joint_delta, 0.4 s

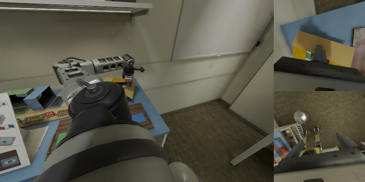R joints 159 43 -122 98 -42 105 -133, 337 -221 429, 0 0 -100, 0 -100 0, 110. L joints 99 118 -102 97 -108 74 -42, 214 675 100, 12 29 -95, -38 -87 -31, 0. Torso joints 366. Base. Head 72 35. Camera 67 83 476, 26 77 -58, 95 -31 0

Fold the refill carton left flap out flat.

R501497501492502505498500 L472470577488483624631500 T496 B500500500
